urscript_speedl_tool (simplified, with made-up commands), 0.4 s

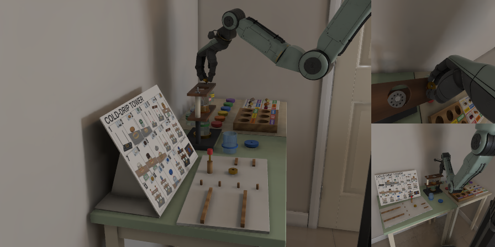R 83 279 1508, -3 100 -3, -58 1 81, 21, tips 19 35 149, 31 75 150, 9 76 150, -14 52 67. Base. Camera 529, 0 30 95, 100 1 0

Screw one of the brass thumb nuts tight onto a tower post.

speedl(in_tool([0.000, 0.000, 0.000, -0.03, 0.02, 1.07]), a=5)
rq_move(242)
set_thumb([0.000, 0.000, 0.000])
set_index([0.000, 0.000, 0.000])
set_middle([0.000, 0.000, 0.000])
set_ring([0.000, 0.000, 0.000])
set_base([0.000, 0.000, 0.000])
